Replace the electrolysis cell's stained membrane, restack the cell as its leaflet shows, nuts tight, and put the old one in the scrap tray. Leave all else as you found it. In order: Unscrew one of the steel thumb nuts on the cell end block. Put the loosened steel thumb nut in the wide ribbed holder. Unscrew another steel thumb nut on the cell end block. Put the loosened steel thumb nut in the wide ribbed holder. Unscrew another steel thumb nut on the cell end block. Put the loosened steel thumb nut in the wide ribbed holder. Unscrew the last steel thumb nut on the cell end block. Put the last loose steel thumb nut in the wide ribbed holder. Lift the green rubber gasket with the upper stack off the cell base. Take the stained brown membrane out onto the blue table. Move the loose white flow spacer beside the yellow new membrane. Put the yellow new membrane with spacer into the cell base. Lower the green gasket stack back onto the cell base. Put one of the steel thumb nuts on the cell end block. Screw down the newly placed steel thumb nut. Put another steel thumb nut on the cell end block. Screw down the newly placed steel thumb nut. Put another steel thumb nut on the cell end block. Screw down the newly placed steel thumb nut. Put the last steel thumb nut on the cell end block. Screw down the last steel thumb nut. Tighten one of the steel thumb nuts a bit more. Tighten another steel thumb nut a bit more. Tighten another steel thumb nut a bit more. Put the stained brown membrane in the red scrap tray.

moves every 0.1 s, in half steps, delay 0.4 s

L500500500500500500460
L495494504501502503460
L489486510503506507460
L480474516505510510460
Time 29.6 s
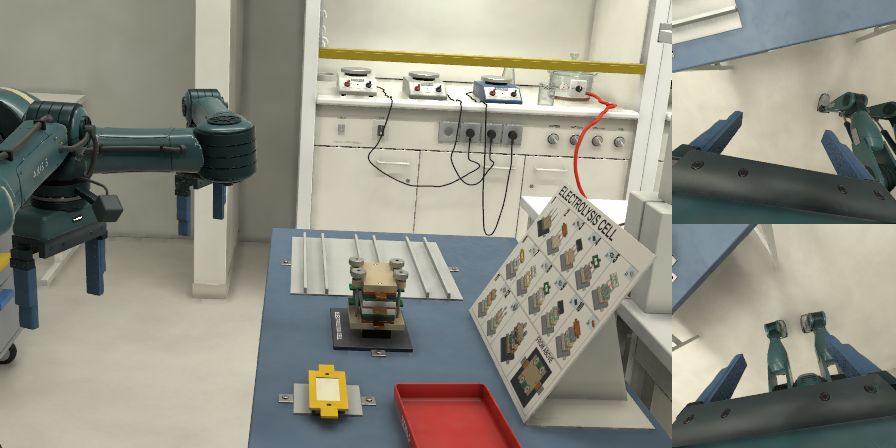C517 R428609491501600500462501408110e417568417 L449622624500600500463500407110e468570552

L472464522507514516460
L460450527507516523464
L453438529506518528500
L448426526507520530500
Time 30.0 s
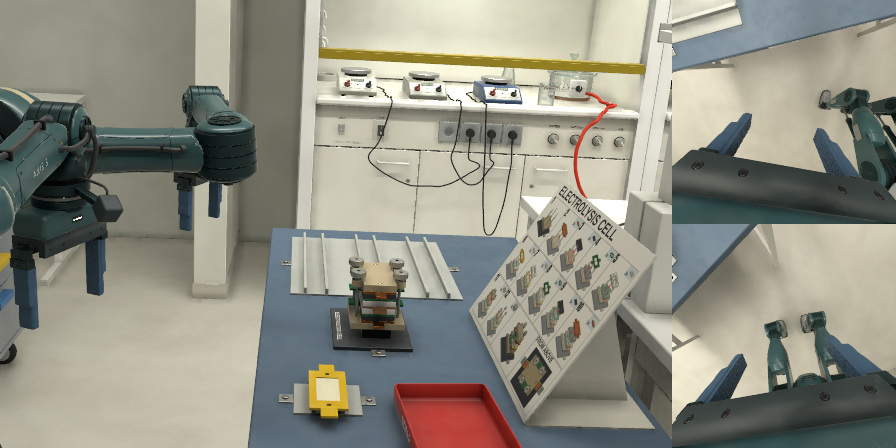C517 R428609491501600500462501408110e417568417 L447620626497600501460500408082e468570552

L446420522506518532500
L447414516505516534500
L447410509504514535500
L448406500504510538500
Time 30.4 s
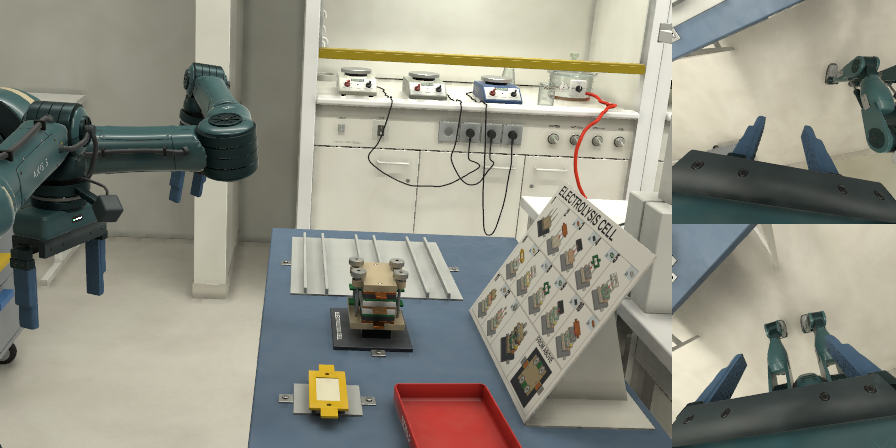C517 R428609491501600500462501408110e417568417 L439609631481598507449496414046e468570556

L450402492503508537500
L452398482503504537500
L455398474501502536500
L460400463499498535500
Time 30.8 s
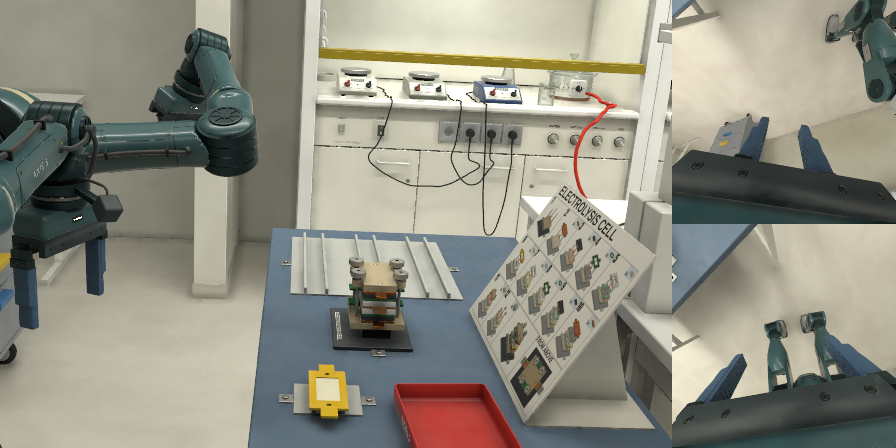C517 R428609491501600500462501408110e417568417 L427591634459590513442485420042e468569559

L465400454499494535500
L471402444498492534500
L477408436497488531500
L482414427498486529500
